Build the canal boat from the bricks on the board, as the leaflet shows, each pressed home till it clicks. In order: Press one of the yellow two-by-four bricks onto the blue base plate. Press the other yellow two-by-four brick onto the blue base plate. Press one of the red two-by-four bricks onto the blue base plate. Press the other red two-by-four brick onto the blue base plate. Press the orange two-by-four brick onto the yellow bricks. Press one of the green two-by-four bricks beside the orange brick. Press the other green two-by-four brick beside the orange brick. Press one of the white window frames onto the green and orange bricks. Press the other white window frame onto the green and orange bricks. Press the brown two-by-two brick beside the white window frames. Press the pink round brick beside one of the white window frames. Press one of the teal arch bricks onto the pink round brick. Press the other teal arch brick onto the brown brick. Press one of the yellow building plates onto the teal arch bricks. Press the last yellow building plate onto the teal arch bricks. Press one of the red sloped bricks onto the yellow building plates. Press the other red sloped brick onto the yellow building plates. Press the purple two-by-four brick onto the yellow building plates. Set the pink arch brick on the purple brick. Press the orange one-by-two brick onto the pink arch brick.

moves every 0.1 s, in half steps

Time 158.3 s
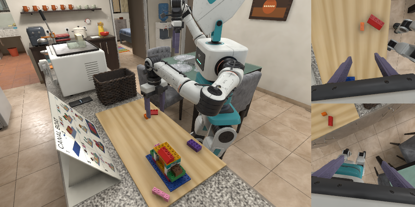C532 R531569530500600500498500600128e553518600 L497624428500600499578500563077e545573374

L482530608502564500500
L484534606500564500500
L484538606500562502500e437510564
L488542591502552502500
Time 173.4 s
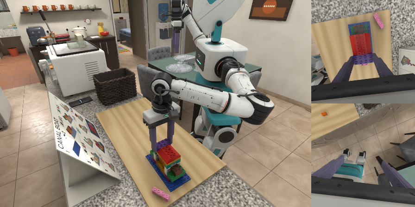C532 R531569530500600500498500600128e553518600 L504622371500600500415500448072e576573361

hold
hold
L500484500
L500456498500502500500
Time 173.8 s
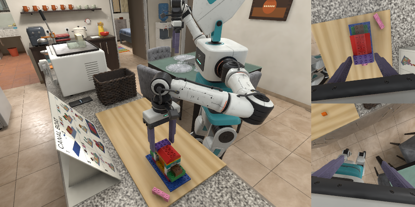C532 R531569529500600500498500600128e553518600 L504621371500600500415500448077e576573361

L499444478500520500500
L496454446500546500500
L494478424500564500500
L495504416500572500500
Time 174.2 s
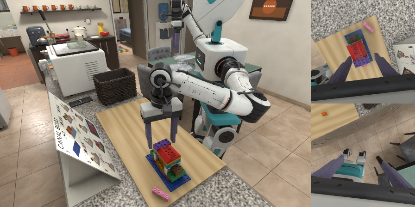C532 R531569530500600500498500600128e553518600 L503612361500600500403500475077e573572362

L495528414500574500500
L493548414498574500500
L493568418498570500500
L493586428498564500500
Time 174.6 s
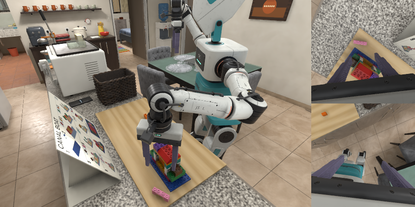C532 R531569530500600500498500600128e553518600 L502619344500600501403500523077e571573362

L495590444498548500500e496510499
L497578468498528500500e502506500
L500552486498512502500
L499524496
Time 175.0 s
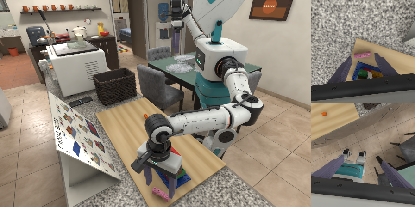C532 R531569529500600500498500600128e553518600 L501637334500600501414500552077e570575362

L500506500498500500500
hold
hold
L502518498
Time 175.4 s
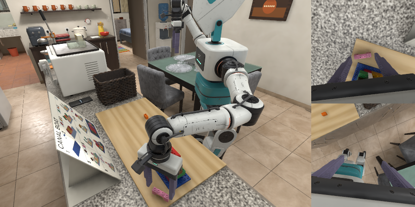C532 R531569530500600500498500600128e553518600 L501638334500600500414500552077e571575362

L502536498
L502534500
L500520500
L500508500
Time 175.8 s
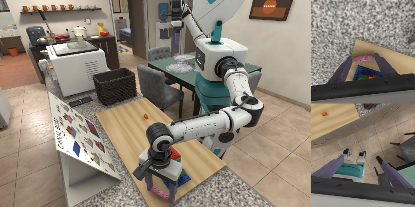C532 R531569529500600500498500600128e553518600 L502644334500600500414500552077e571576362

hold
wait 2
L500500500500500500460
L500500500500500500460
L500500500500500500460
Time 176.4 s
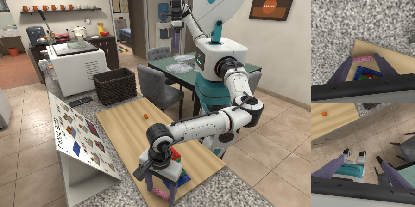C532 R531569530500600500498500600128e553518600 L502645334500600500414500552076e571576362

hold
L500500500500500500460
L500500500500500500490
L500486500500500500490
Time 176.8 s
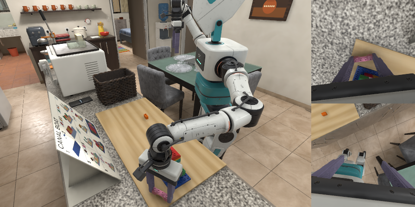C532 R531569530500600500498500600128e553518600 L502644334500600500414500552062e571576362

L500458502500500500490
L501428506500496500500
L500406514500488500500
L502398526500478500500
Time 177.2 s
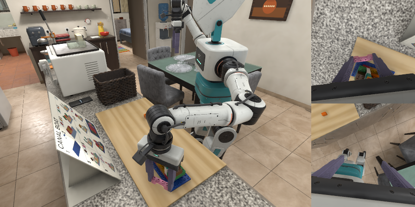C532 R531569530500600500498500600128e553518600 L502630335500600500412500548062e571574362

L502400540500468500500
L502412554500454498500
L504424568502442498500
L505442574502436500500
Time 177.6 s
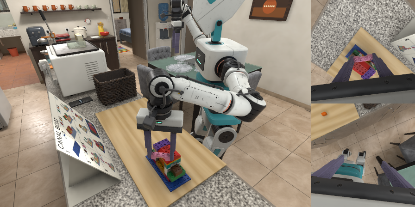C532 R531569530500600500498500600128e553518600 L502609349500600499401500510062e570571362

L504462578502434500500e504490501
L504482580502432500500e504490499
L504502580502432500500e508496499
L504522568502442500500
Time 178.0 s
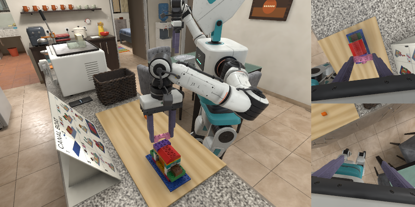C532 R531569530500600500498500600128e553518600 L504606366500600499408499462062e572570362

L503540546504458499500
L502538526504476499500
L500520510
hold
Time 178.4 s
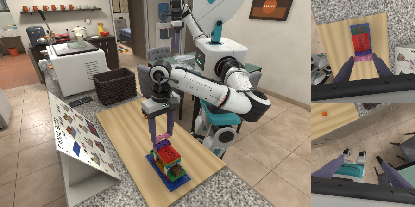C532 R531569529500600500498500600128e553518600 L504612371500600500415500448062e573571362

hold
hold
L497510507
L494518511
L495518509
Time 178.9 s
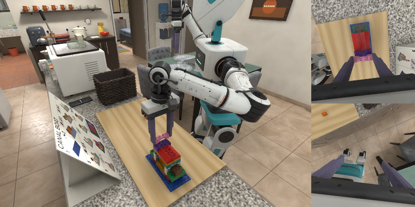C532 R531569530500600500498500600128e553518600 L503614372500600500414500448062e573571362

L498514502
L500512500
L500508500
L500504500
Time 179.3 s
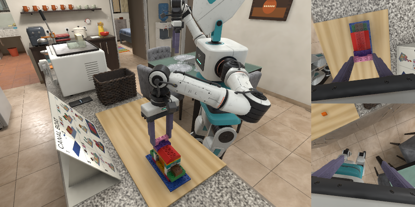C532 R531569530500600500498500600128e553518600 L503616372500600500414500448062e574572362

hold
hold
L500506500500500500500
L500510500
hold
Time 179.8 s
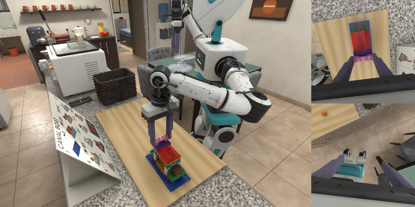C532 R531569530500600500498500600128e553518600 L503617372500600500415500448062e574572362

L500508500500500500500
hold
hold
L500504500
L500502500
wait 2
L500500500500500500512
hold
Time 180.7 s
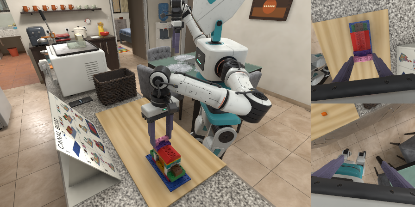C532 R531569530500600500498500600128e553518600 L503617372500600500415500448062e574572361

hold
hold
hold
hold
L499488504500502500500
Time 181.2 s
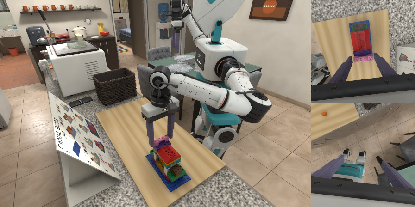C532 R531569530500600500498500600128e553518600 L503617372500600500415500448074e574572361

L498464510500506500500
L490462538500524500500
L478486580500548500500
L470510608500562498500
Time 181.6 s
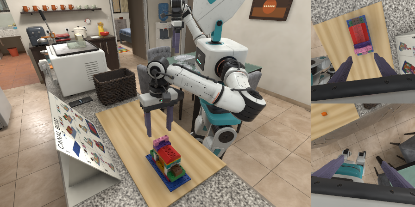C532 R531569529500600500498500600128e553518600 L501612382499600500406499465074e569571363

L469522614500568498500e442498519
L469526614500568500500e443498521
L471526612500566502500e436500528
L471530612502566500500e434502532
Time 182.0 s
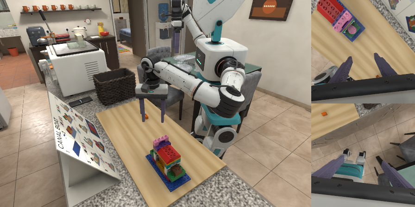C532 R531569529500600500498500600128e553518600 L494617407500600499401500516074e555571368

L470534610502566500500
L470536608502564500500
L470540608502564500500
L470544608500564500500
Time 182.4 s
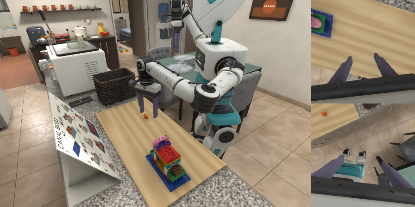C532 R531569530500600500498500600128e553518600 L488625431501600500421501561074e539573378

L472548606500562502500
L477550589502552502500
L483550561502536500500e468518539
L489538534500520502500e483512523
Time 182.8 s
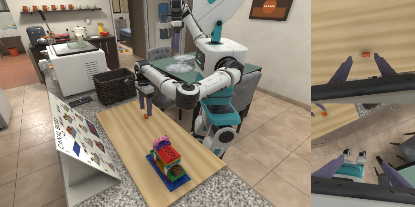C532 R531569530500600500498500600128e553518600 L483634449500600500448501586074e528577390

L496518513500508502500e497504505
hold
hold
hold
